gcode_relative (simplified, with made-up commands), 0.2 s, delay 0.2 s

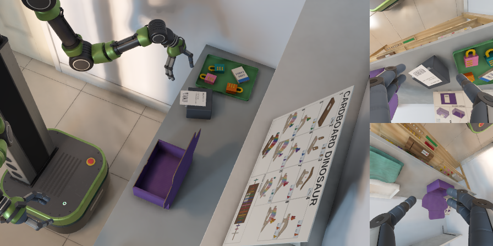R 404 -376 1023, 50 50 -71, -71 70 -1, 59, tips 0 -39 145, 12 38 147, -12 38 146. L 540 436 927, 34 -23 -91, 44 90 -6, 99, tips 0 59 146, 12 -58 147, -12 -58 147. Base. Camera 998 -696 2471, -18 49 -85, 91 40 4

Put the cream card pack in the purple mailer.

T1 G91 G1 X0.0 Y0.0 Z0.0 A0.0 B0.0 C0.0 S60.0
T2 G91 G1 X-1.5 Y2.9 Z-0.5 A1.2 B1.1 C-0.8 S99.4
